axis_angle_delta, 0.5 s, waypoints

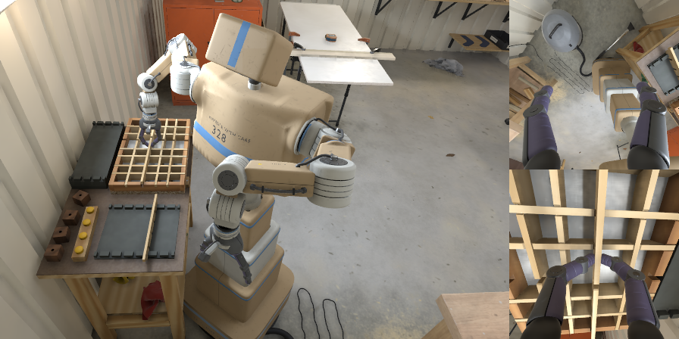R 12 -540 72, 10 -2 -99, 64 -77 8, 2, tips 0 -4 144, 0 14 145. L 403 211 336, 0 0 -100, 0 -100 0, 126, tips 0 75 146, 0 -74 147. Base. Camera 779 495 1137, -62 -37 -69, -58 81 8

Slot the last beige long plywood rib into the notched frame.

right position: 0.0 0.0 -0.8; rotation: 0.26 0.02 0.96 0.1; gripper: 0.0; thumb: 0.0 2.8 -1.9; index: 0.0 -4.2 -3.0
left position: 0.0 0.0 0.0
base: 0.0 0.0 0.0
